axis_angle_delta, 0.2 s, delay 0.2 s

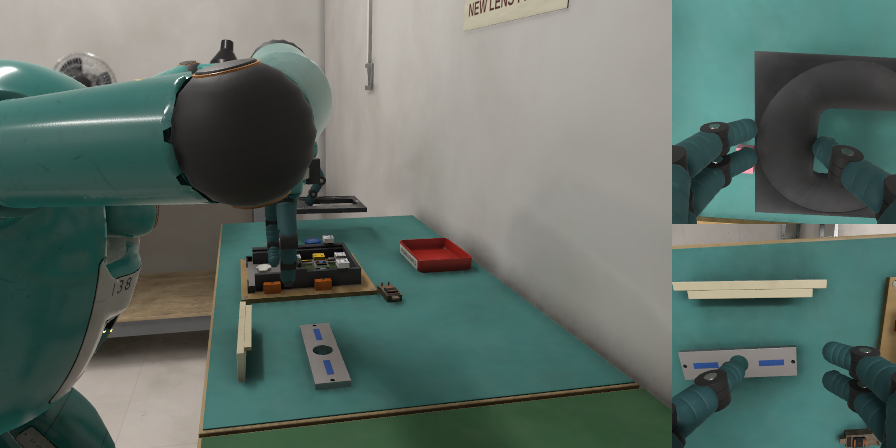R 373 -120 102, 0 -1 -100, -8 100 -1, 55, tips 0 -37 146, 12 35 147, -12 36 147. L 401 357 81, -3 0 -100, 100 7 -3, 39, tips 0 29 145, 12 -27 146, -12 -27 146. Base. Camera 372 -767 324, 10 96 -26, 99 -10 0

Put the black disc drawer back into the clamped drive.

right position: -0.3 -2.4 -0.1; rotation: -0.01 0.01 1.00 16.1; gripper: 5.6; thumb: 0.0 0.0 0.0; index: 0.0 0.0 0.0; middle: 0.0 0.1 0.0
left position: -2.2 -5.9 0.5; rotation: 0.91 -0.35 -0.22 0.2; gripper: 2.4; thumb: 0.0 -1.4 -0.4; index: 0.0 1.0 -0.3; middle: 0.0 1.1 -0.3
base: 0.0 0.0 0.0
